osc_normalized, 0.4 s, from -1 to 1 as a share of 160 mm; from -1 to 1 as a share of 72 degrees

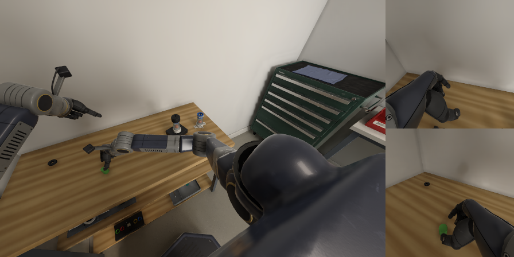R 614 52 62, 2 53 -85, 100 -3 0, 26, tips 15 18 124, 15 75 125, 6 43 75, -10 40 66, -21 39 59. L 700 -21 276, 16 -55 -82, -95 -32 3, 37, tips 15 -11 125, 15 -82 125, 7 -43 74, -10 -40 66, -21 -39 59. Base. Head -41 44. Camera 97 -54 604, 54 -47 -70, -65 -76 0

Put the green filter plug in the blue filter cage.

[0.008, 0.065, -0.147, 0.000, 0.000, 0.000, 0.58, 0.001, 0.030, 0.000, 0.000, -0.028, 0.000, 0.000, 0.000, 0.000, 0.000, 0.000, 0.000, 0.000, 0.000, 0.000, -0.002, -0.002, 0.001, 0.000, 0.000, 0.000, 0.23, 0.000, 0.000, 0.000, 0.000, 0.000, 0.000, 0.000, 0.000, 0.000, 0.000, 0.000, 0.000, 0.000, 0.000, 0.000, 0.000, 0.000, 0.000, 0.000, 0.000]
